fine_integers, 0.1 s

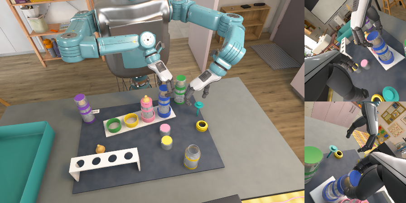R 478 46 171, 0 0 -100, 94 35 1, 42, tips 15 17 124, 21 73 125, 3 74 125. L 580 151 181, 0 0 -100, -17 99 0, 61, tips 15 -9 124, 21 -84 126, 4 -84 125. Base. Camera 1061 -136 734, -68 14 -72, 25 97 -5
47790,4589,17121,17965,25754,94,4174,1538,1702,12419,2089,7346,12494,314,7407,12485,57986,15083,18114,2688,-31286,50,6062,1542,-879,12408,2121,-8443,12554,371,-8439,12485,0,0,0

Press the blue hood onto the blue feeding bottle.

47648,4510,17121,14234,28060,-78,2666,1829,5627,11198,2010,4924,11799,410,6051,12104,57971,15076,18088,2688,-31284,49,6074,1516,-849,12414,2049,-8379,12554,375,-8452,12485,0,-2,-1
